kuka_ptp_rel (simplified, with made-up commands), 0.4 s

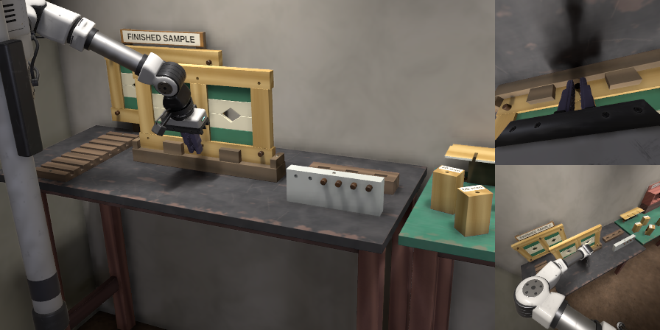R joints -42 106 116 113 111 53 99, 772 -60 75, 40 0 -92, 0 100 0, 11. Torso joints 671. Base. Camera -528 -890 630, 82 43 -37, 45 -89 -4

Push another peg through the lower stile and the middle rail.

PTP_REL {A1 1.16, A2 -0.54, A3 0.38, A4 -2.62, A5 0.52, A6 -0.19, A7 0.37}
GRIP(0.4)
SET_base({forward -0.4, left 0.0, turn_left -0.01})
